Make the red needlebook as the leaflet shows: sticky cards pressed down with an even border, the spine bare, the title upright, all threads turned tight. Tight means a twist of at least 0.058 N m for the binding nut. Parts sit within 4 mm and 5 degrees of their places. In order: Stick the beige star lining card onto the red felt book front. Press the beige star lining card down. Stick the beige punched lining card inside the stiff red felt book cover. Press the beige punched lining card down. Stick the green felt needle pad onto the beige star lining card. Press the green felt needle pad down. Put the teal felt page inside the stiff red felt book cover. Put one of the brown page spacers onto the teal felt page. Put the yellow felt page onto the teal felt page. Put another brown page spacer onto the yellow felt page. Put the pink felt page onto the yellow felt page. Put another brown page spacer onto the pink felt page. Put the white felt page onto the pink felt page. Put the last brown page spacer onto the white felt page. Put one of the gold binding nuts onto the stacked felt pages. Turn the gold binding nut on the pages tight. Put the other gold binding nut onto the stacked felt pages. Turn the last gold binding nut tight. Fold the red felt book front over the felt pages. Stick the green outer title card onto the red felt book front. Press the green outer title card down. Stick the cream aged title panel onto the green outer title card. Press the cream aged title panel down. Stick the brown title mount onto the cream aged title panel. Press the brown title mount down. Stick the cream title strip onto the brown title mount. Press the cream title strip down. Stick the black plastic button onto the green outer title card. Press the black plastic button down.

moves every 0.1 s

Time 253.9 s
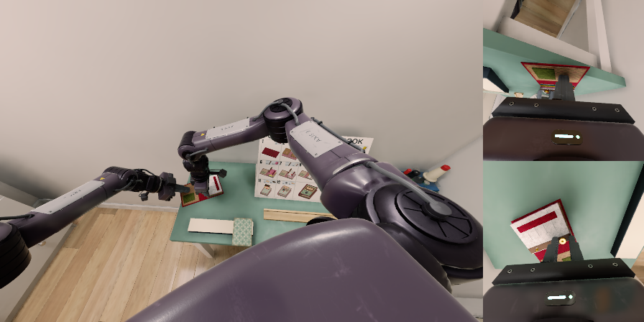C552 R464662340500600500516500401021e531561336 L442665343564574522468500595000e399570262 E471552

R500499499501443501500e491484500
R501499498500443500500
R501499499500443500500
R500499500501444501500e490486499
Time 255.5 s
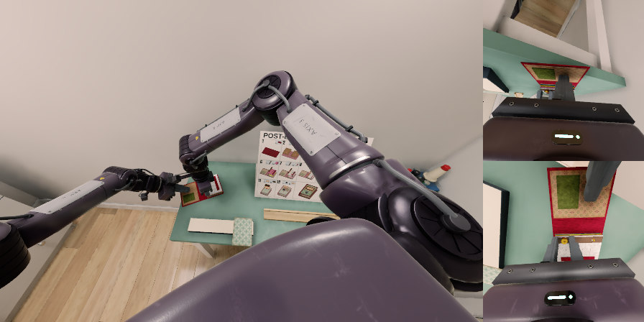C552 R464662339499600500450499587021e523546335 L442665344564574522468500595000e399570262 E471552

R501500499500443500500e495498498
R500499499500444500500
R500499500500443500500
R501499500500447500479
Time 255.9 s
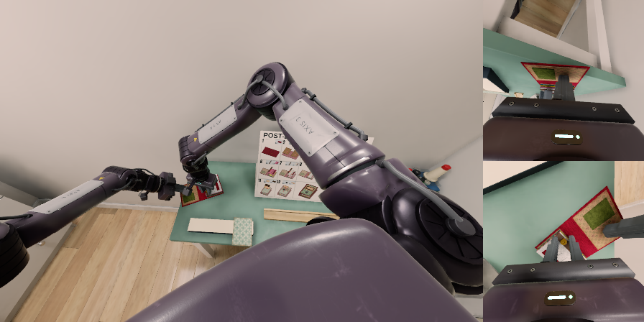C552 R464661340500600500402500518021e520542333 L442665344564574522468500595000e399570262 E471552

R501499499500468500500
hold
R501500499500499500500
hold
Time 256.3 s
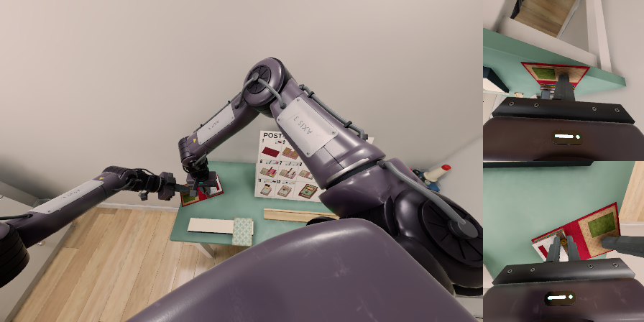C552 R464661340500600500400500500013e518539332 L442665344564574522468500595000e398570262 E471552

hold
R501500500500504501500
R501500500500524500500
R500500500500546500500
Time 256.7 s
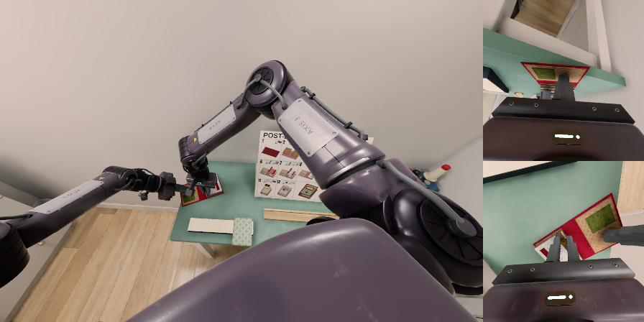C552 R464661340500600500403500525012e519541333 L442665344564574522468500595000e399570262 E471552

R501500500500555500500
R501500500500556500500
R502500499500557500500
R502499499500557500500
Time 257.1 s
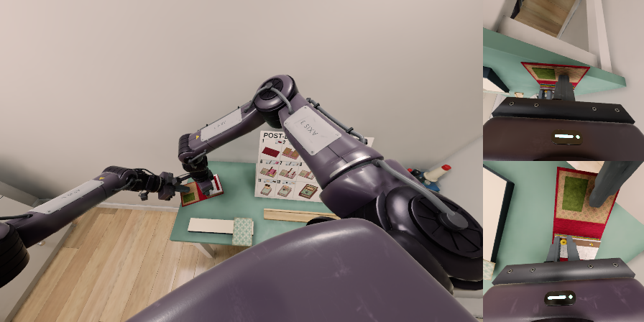C552 R463661340500600500457500590012e525548335 L442665343564574522468500595000e399570262 E471552

R502500499499557500500
R502500499499557500500
R502500499500557500500
R502500499499557500500e505514500
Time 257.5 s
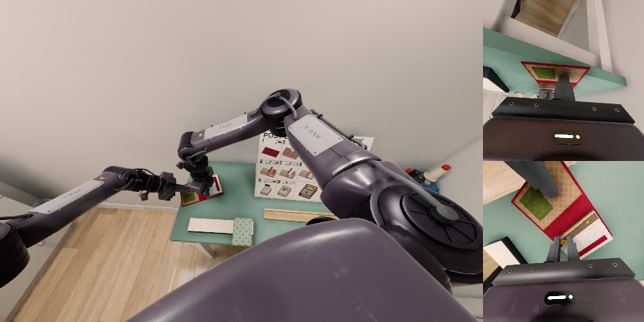C552 R463661340499600500542500591012e529556336 L442665343564574522468500595000e399570262 E471552

R502500499499557500500
R501500499499557499500
R501500499499557499500
R501500499500557500500
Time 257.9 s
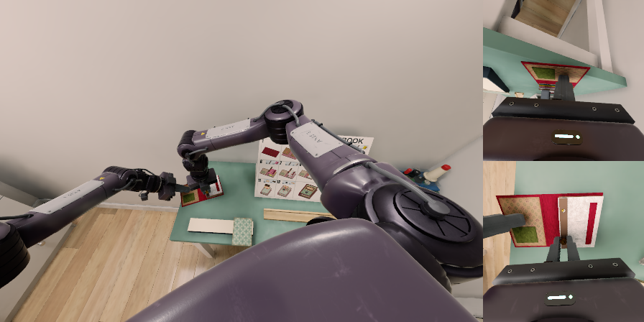C552 R464662340500600500597500526012e531562336 L442665343564574521468500595000e399570262 E471552

R500499499500557500500
R500499499499557500500
R500499500500557500500e501510497
R500499500500557500500e499501499
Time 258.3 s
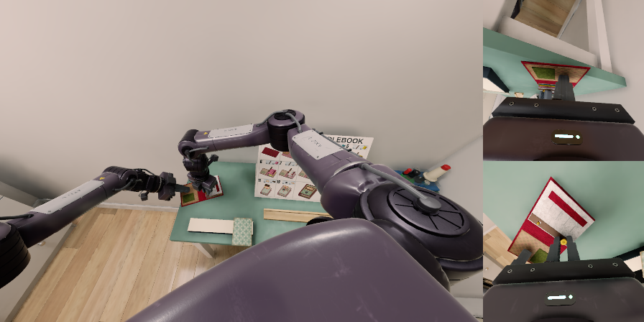C552 R464662339500600500588500452012e533569335 L442665344564574522468500595000e399570262 E471552

R499499500500558500500e498500499
R499499500500558500500e498501499
R499499500500557500500e498498500
R499500501501557500500e498501499
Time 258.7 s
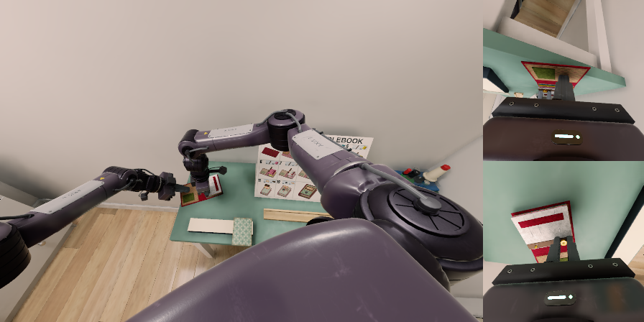C551 R464662339500600499509499400012e533568335 L441665344564574522468500595000e399570262 E471552

R499500501501557500500e498501499
R499500501500558500500e498501499
R499500501500558501500e498499500
R499499501500558500500
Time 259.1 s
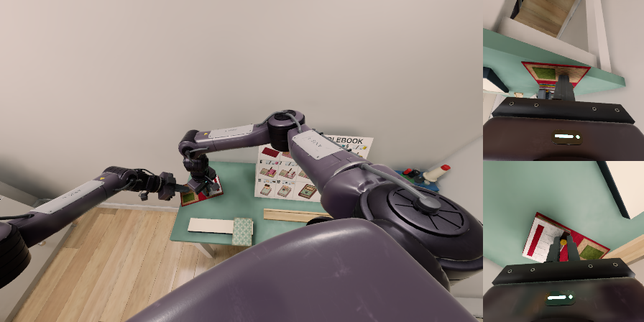C552 R464662339500600500429500429013e533569335 L441665344564574522468500595000e399570262 E471552

R500499501500558500500
R501499500500553500500e501510497
R501499499500532500500
R501499500500511500500
